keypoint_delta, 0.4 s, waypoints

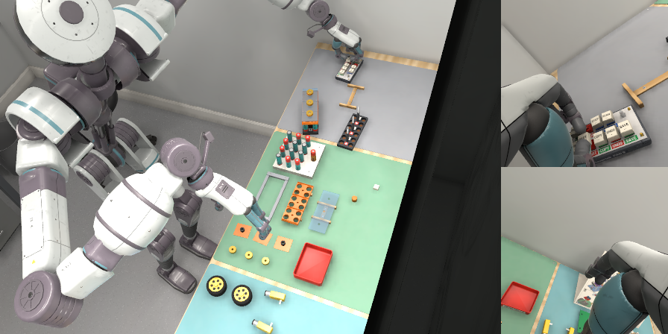R -181 1149 642, 0 100 0, 84 0 -54, 119, tips 21 -14 152, 30 130 154, 6 130 155. L 199 1517 1548, 9 99 -4, -92 10 38, 2, tips 24 -42 134, 27 -73 136, 9 -55 79. Base. Camera 1558, -11 82 57, 99 14 0

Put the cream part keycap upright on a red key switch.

R500500500i500500500m500500500 L500512500505499499497500503t501492497i501507497m500500500
